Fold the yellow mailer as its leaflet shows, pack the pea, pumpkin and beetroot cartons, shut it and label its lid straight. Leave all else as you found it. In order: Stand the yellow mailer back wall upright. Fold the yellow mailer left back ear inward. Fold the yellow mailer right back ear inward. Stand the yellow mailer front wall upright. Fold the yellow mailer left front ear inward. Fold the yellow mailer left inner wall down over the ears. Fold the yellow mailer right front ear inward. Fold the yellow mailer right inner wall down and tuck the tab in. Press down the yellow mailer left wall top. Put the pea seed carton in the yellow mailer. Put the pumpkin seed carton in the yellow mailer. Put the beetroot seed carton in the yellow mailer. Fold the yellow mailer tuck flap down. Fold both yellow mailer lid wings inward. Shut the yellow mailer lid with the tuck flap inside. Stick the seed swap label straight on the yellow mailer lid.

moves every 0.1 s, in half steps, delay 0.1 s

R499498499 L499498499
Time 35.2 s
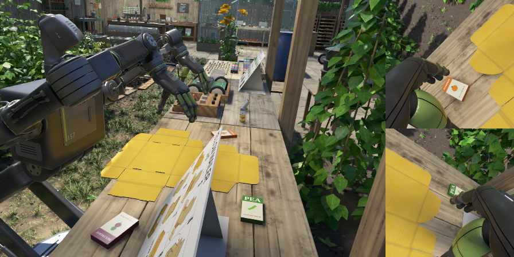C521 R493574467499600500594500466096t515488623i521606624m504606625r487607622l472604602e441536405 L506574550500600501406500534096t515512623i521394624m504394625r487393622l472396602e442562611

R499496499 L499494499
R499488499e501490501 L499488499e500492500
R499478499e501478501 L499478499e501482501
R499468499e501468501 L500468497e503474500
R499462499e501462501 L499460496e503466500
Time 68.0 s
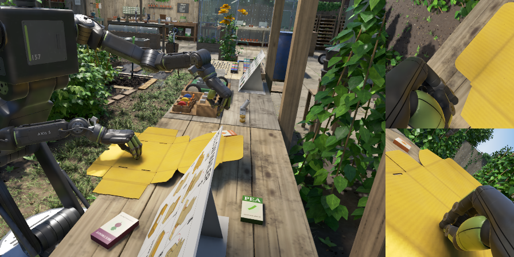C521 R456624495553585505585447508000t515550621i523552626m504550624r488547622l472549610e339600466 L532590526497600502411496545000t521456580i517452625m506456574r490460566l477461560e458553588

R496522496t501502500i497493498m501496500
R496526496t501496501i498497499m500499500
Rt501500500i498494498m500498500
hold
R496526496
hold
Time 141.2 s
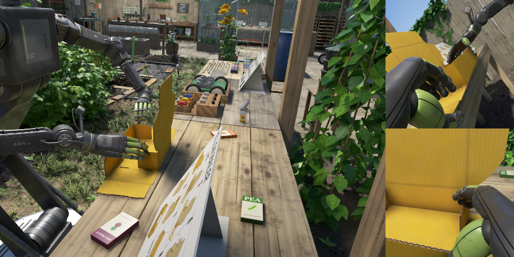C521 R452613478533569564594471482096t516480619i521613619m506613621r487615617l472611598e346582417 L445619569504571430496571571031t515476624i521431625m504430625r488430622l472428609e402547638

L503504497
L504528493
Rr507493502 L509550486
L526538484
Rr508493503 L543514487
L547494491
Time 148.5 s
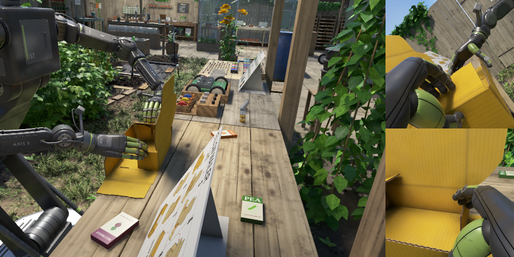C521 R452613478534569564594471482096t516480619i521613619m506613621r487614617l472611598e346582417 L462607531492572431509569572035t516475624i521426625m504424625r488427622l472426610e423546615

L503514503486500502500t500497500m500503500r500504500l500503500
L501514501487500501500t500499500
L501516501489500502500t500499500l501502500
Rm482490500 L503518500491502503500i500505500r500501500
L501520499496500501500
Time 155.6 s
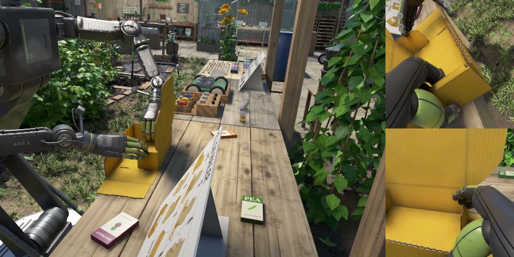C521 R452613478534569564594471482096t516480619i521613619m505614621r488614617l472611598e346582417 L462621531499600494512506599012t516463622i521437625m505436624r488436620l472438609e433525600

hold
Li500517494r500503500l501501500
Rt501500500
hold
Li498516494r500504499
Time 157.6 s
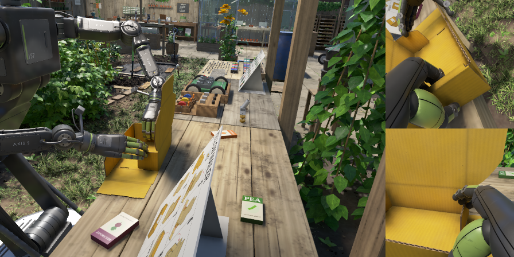C521 R452613478534569564594471482096t516480619i521613619m506614621r488614618l472611598e346582417 L462621531499600494512506599010t516463622i520438624m505437623r487438621l473438609e433525600

Rm481491500 L499500493t502483493i500508498m500503499r500502499
L499500490t500501500i500500501m500500501r500499500
Rr507484503 L500500489t500502500i500498500m500498500r500497500l500498500
Rt500501500 L500500489t500503500i500495500m500495500r500495500l500495500
L499500490t500509500i500490500m500491500r500492500l500487500
L500500492t500510500i500490500m500491501r500493501l500490500
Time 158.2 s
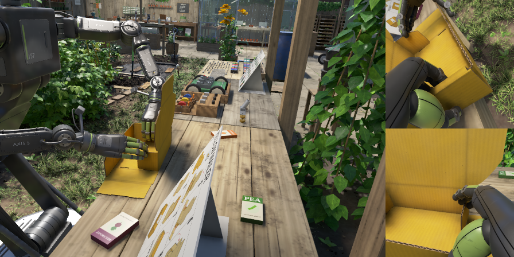C521 R452613478534569564594471482096t516481619i521613619m505613621r487614617l472611598e346582417 L462621529499600494512506599024t515471623i520432625m505432624r487433621l473432610e434525599

L499500493t500510501i500491500r500495501l500493500
Rt500499500m481492501 L500500494i501494500m499496501
Lt500501501i501500500l499499500
Rr508485504 Li500503500m499498501
Li500504500m500500501
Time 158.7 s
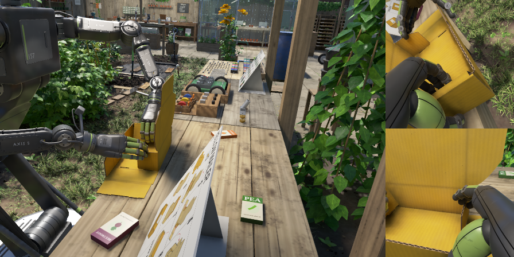C521 R452613478534569564594471482096t516480619i521613619m505614621r487614617l472611598e346582417 L462621528499600494512506599041t515480624i521425625m504425625r487427622l473425610e434525598

Rr508485505 Lm500501500
Lm500503500r501499500
Li500502500
L501500504
hold
Li500502500r499500500
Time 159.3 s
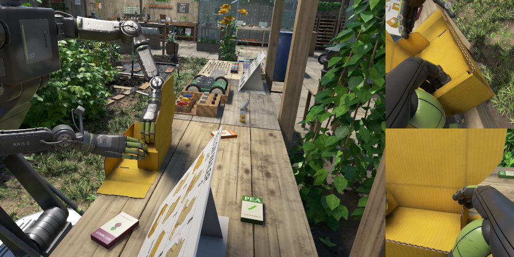C521 R452613478534569564594471482096t516480619i521613619m506614621r488615618l472611598e346582417 L462621528499600494512507599037t515479624i521427625m504427626r488427622l472425610e434525598

L501500501m501502499
Rr507484504
Rt499501500 Lm500501500
hold
Rt499501501 L500500503499500501500t500495500i500501500m499500500r500505500l500504500
L501500507496500501500i499500500
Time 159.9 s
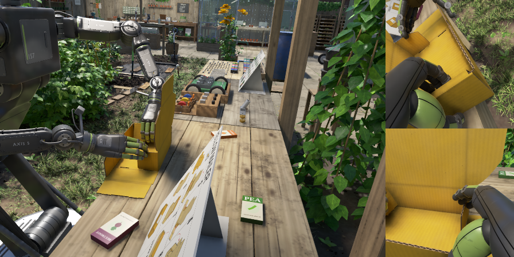C521 R452613478534569564594471482096t516481619i521613619m505614621r487614618l472611598e346582417 L462621528499600494512507599037t515479624i521428625m504427625r487427622l472425610e434525598

L503500509493500501500t500495500i499500500r500505500l500505500
L503500509492500500500t500496500i500500499r501500500l500505500
Rt500501500 L501500507492500500500t500496500i501500500l500506500
Rr507484503 L503500509491500503500t500496500l500506500
L503500509491500503500t500496500i500499500l501501500
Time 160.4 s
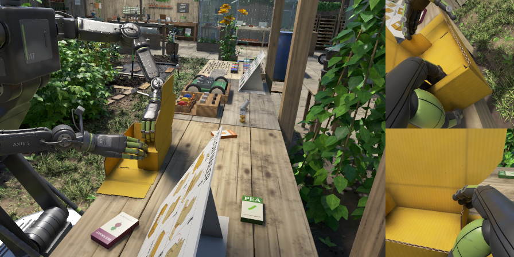C521 R452613478534569564594471482096t516480619i521613619m505614621r487614618l472611598e346582417 L462621530499599488512512598030t515472624i521428625m503428625r488429622l472433610e432528602

L503500509492500500500t499496500i500499500
L501498507492498500500
Rt499500500 L500500506t500496500
Rm481492501 L501500504496500501500t500496500
Rr508485504
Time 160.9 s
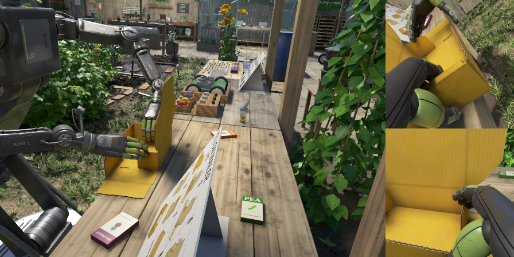C521 R452613478534569564594471482096t516480619i521613619m505614621r487614617l472611598e346582417 L462621531498598481512519597025t515467624i521427625m503428625r488429622l472432610e431532606

Lt500496500
Rr508485505 Lt500500499l500499499
Lt501485494i499508499m501504499r500502499
Lt503471486i499516496m501508497r500504499
Lt505463480i499521494m501511497r500506499l500502500
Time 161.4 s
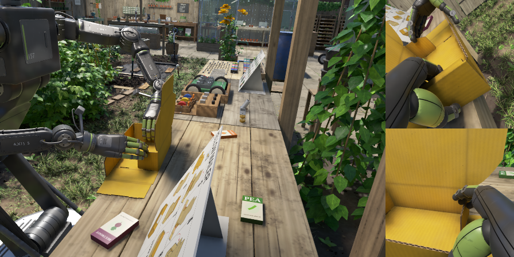C521 R452613478534569564594471482096t515480619i521613619m506614621r488615617l472611598e346582417 L462621531497598480512520597020t515463624i521428625m504428625r488429622l473430609e430532606

Lt505467481i500516495
Li500517495m500508498r500505499l500503500
Lr500505499
Rt501500499 Lt505468482i499515495m500507498r500504499l500503500
Lr500504499
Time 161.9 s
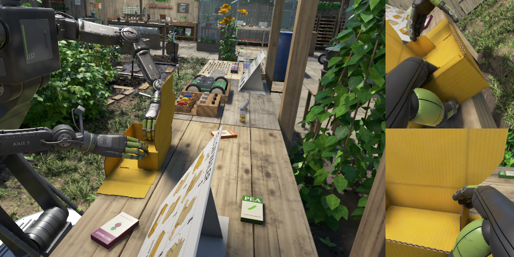C521 R452613478534569564594471482096t515480619i521613619m506614621r488614618l472611598e346582417 L462621532498598480512520597006t516456622i521436624m504435623r488435621l473432609e430532607

Rm481491500 Ll500503500
Lt504468481
hold
Rr508484504 Ll501503500
hold
Rt501499501
Rr507484503
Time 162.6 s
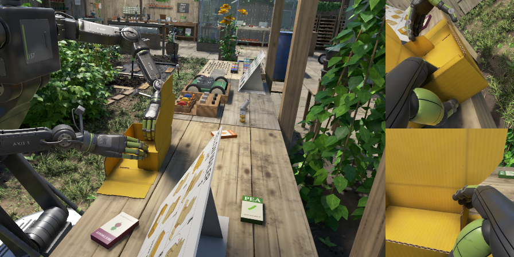C521 R452613478534569564594471482096t516479618i521613619m506614621r488614618l472611598e346582417 L462622532498598481513519597004t515456622i520437624m504437623r488436621l473434609e430532606

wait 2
Rt501501500
hold
Rt500502500r508484504 L500494492500498500500r500503499
L500496492506498500500
Rm481492501r508484505 L500498492508498500500
L500500492508498500500l500501500
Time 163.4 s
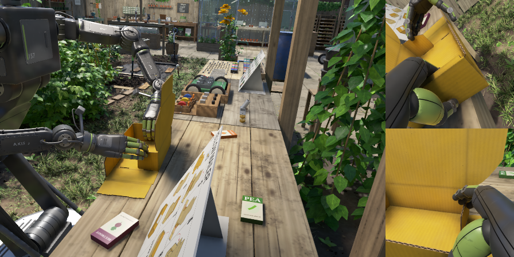C521 R452613478534569564594471482096t517481619i521613619m505614621r487614617l472611598e346582417 L462622533498599483513517598004t515456622i520437624m504437623r488436621l473435609e431531605

L500502492508500500500
Rt500499500 L500504492510500499500t504469482
hold
hold
Lt503475487i500510497m500503499r500502500l500499500
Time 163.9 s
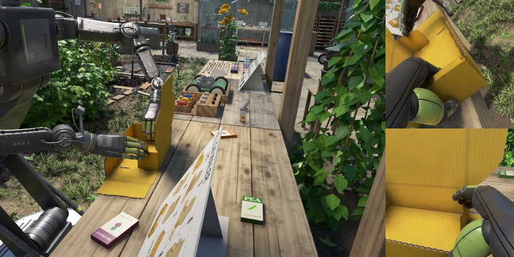C521 R452613478534569564594471482096t516480619i521613619m505615621r487615617l472611598e346582417 L462622532499600491512509599004t515456622i520437623m504437623r487437620l473435609e433527602

Lt501491497i500503500m500501500r500501500l500499500
L500506494503500500500t500501500i500499500m500499500r500499500
L500506494t500503500i500497500m500497500r500497500l500497500
L500504494t500504500i500495500m500495500r500494500l500495500
Lt500518500i500488501m500489501r500491501l500491500
Rm481491500 Lt500522500i500491501m500493501r500494501
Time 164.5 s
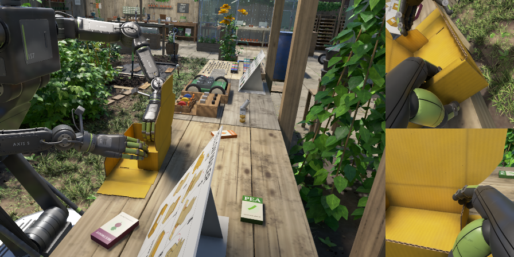C521 R452613478534569564594471482096t517480619i521613619m506614621r488615617l472611598e346582417 L462622532499600492512508599019t516464623i521431624m504431623r487431621l473429609e433527601

Lt499517501i500497501m500498502
Lt499506501m500501501
L500500497
L500498494
L500498494t500499500
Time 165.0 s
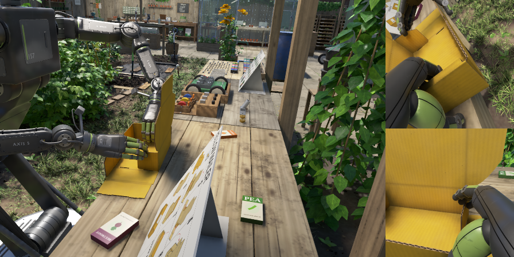C521 R452613478534569564594471482096t517480619i521613619m505614621r488614617l472611598e346582417 L462622531499600492512508599037t515480624i521428625m504428625r487428622l473425609e433527601

Rm481491501 L500496494
Rr507483504 L500498494
Rt499500501 L500498494
hold
hold
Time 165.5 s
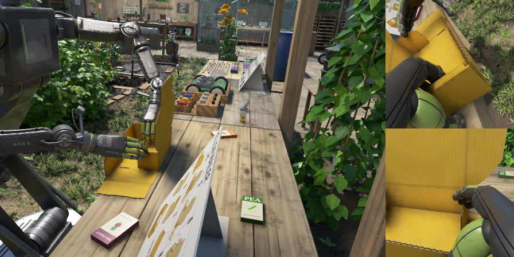C521 R452613478534569564594471482096t516478619i521613619m505614621r487614617l472611598e346582417 L462622530499600492512508599036t515479624i521428625m504428625r487428622l473425609e433526600

Rt500502500
hold
Rt500503500 L501494501499500501500
L504466504493500501500
L508436506487498501500
Rt499500500m481492500 L510426510484498501500
Rt499499500r508484504 L507434516484500501500
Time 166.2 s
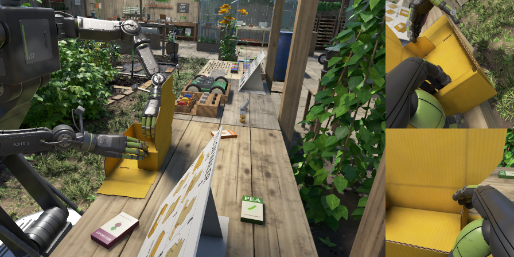C521 R452613478534569564594471482096t516482619i521613619m505614621r487614617l472611598e346582417 L463613530498599486511514598036t515479624i521428625m504428625r487428622l473425609e431522606

L506452527486500502500
Rm481492501 L506472536489500502500
L503496527493500501500
L502512514496500501500
L501512504
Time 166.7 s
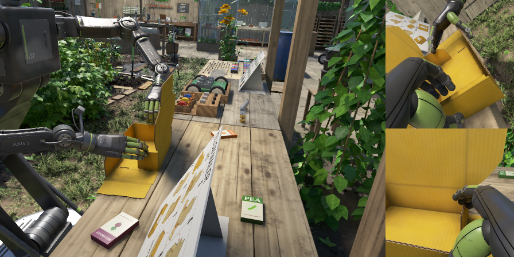C521 R452613478534569564594471482096t516480619i521613619m505614621r487614617l472611598e346582417 L464604536498597476511524596036t515479624i521428625m504428625r487428622l473425609e428522614

hold
L501500499
hold
Rm481492500
Rt500499499
hold
L500500497
hold
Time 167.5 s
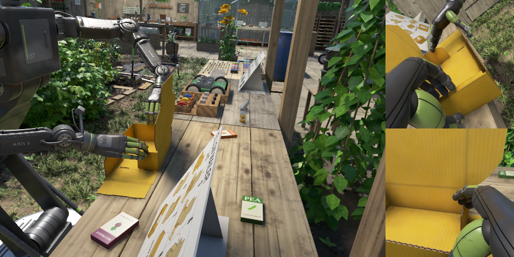C521 R452613478534569564594471482096t516480618i521613619m505614621r488614617l472611598e346582417 L464606537497597475511525596036t515479624i521428625m504428625r487428622l473425609e428523614

hold
Rt500501501
hold
L501502501m500499501
Rr508484504 L501508501
L500514500
L500516500m499498501
L501516501
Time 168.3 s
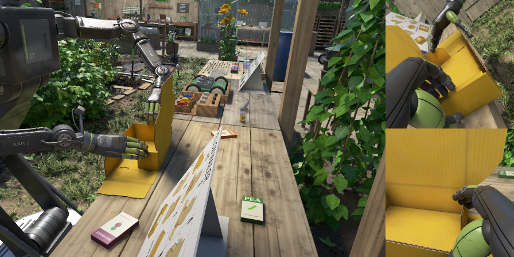C521 R452613478534569564594471482096t516480619i521613619m505614621r487615617l472611598e346582417 L464606536497597475511526596036t515479624i521428625m504429624r487428622l473425609e428524614

L501518501
Lm499497503
L501518501
Li501500500m499497504
Rm481492501 Lm499496504
hold
Lm499495504
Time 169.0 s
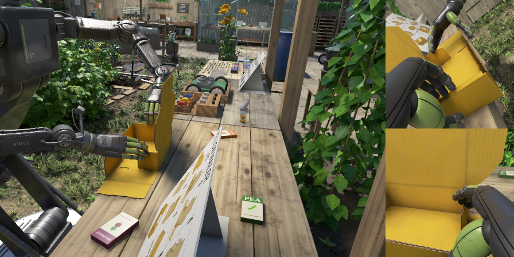C521 R452613478534569564594471482096t516480619i521613619m505615621r487615617l472611598e346582417 L464606536498596473511527596036t515479624i522428625m504429624r487428622l473425609e428525614

Rm481491501
L501522501
L501528501m499494504
Rr508483504 L501530501m499494505
Rt500499500 L503532503m499493505
Rm481490501 L503534503
Lm499492506
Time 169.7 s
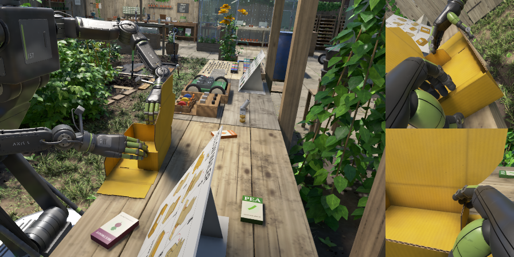C521 R452613478533569564594471482096t516480619i521613619m505615621r487615617l472611598e346582417 L464606536498596472512528595036t515479624i522428625m504429624r487428622l473425609e428525614

R494530505m482489501r508482504 L501536504
Rt500501500 Lm499491506
hold
Rt500501500 L501536501m499491506
Rm482489501 Lm498490506
hold
Rm482488501
R491530505504500516500r508482505 L501532501508502503500
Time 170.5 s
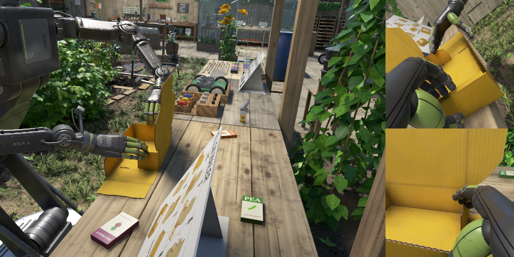C521 R452613478534569564594471482096t516480619i521613619m505615621r487615617l472611598e347582417 L464606536498596472512528595036t515479624i522428625m504429624r487428622l473425609e428526614

R486530508504504516500 L504524502508504503500
R480530511505506514500 L507518502507506502500
R476528512504506513500t501500500 L508516500508508500500m498491506
R477528511504506513500m482485502 Lm498491505
Rm483484502 L503518497
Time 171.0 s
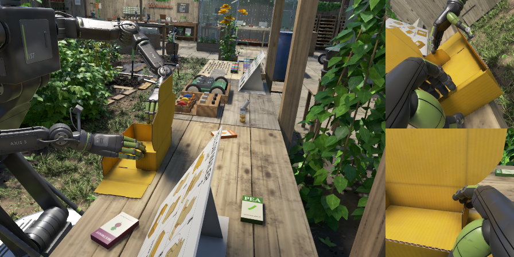C521 R449613479536569562593471478096t516480619i521613619m505617620r487615617l472611598e342584421 L465605537496596474517527595036t515479624i522428625m504428626r487428622l473425609e428525613

Rm483483502 L501518499504500502500
Rr508481504
Rm483482502 Lm498491503
Rm483481502r509481504 L501504499
Rm484481502 L500478497501500501500m499490502
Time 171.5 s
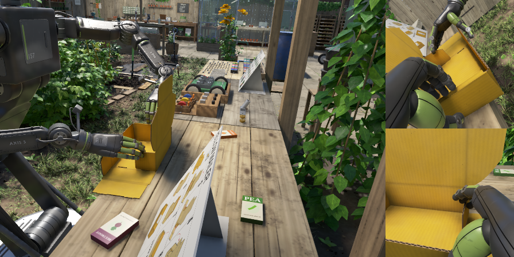C521 R449613479537569562593471477096t517480619i521613619m505617620r487615617l472611598e341586422 L465605537496596474517527595036t515479624i522428625m504428627r487428622l473425609e429525612

Rm484481502 L498462480504496499500
R487526507m484481502 L493468449517492498500m501504497
Rm484481502 L490484422526488498500m501508497
L489492409531486498500
Rt499501500m484481502 L491508418530486497500m501504499
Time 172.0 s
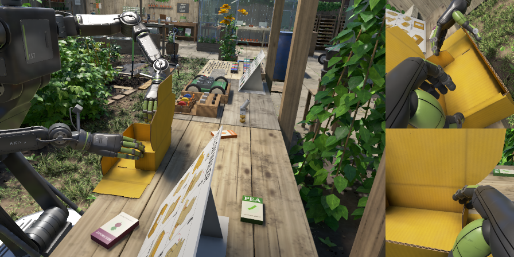C521 R449613479537569562593471476096t517480619i521613619m505615620r487613617l472611598e340586422 L464600525498599487511514598038t515479624i522428625m504425626r487428622l473425609e431515605

R487524507m484481502 L493530438521490496500
Rm484481502r509483504 L494554462513494499500
Rm484481502 L498576486506496500500
Rr509484504 L499582499
Rt499499500 L499572501e504568499
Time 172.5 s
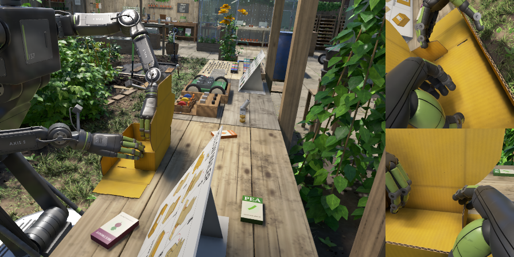C521 R449613479537569562593471476096t516481619i521613619m505614621r487613618l472611598e340586422 L463616513499600502504498600036t515479624i522428625m504428626r487428622l473425609e436517583

Rr510485504 L500544500
R488524508m484481502 L500520503
Rr510486504 L499502501
hold
hold
Rm484481502r510487503
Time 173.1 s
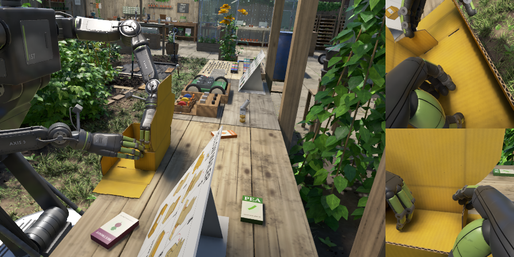C521 R449613479537569562593472476096t516480619i521613619m505614621r487612618l472611598e340586422 L463622513500600501504499600036t515479624i522428625m504428626r487428622l473425609e436523583

hold
Rr510488503 L497496503
hold
Rr510489503
Rt500501500
R488524508
Rr511490502 L499500501
L499504501
L500510500
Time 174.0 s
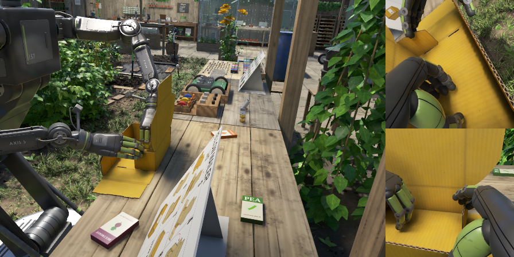C521 R449613479537569562593472476096t516481619i521613619m505614621r487613618l472611598e340586422 L463622514500600501504499600036t515479624i522428625m504428626r487428622l473425609e436523583

Rr511491502 L500512500
L500512503
Rt500499500 L498514504i499500500
Rr511492502 L498516504m499498500
Rm484481502
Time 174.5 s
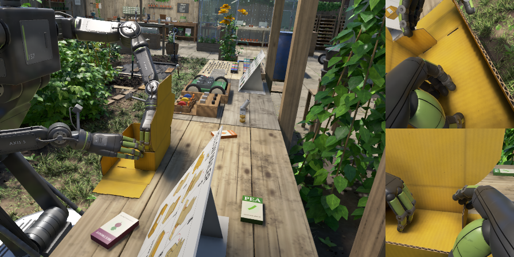C521 R449613479537569562593472476096t516481619i521613619m505614621r487613618l472611598e341586422 L463623513500600501504499600036t515479624i522428625m505429625r487428622l473425609e436525583

Li499499501
Rr512492501
L500518506t501495499i500501500m500501500
Rm484480503 L500518506t501490499i500503500m500503500
R490520507t500497499i500504498m483484501r512496499l500504497 Lt501489499
R490506507t500496499r512497499 L500520506
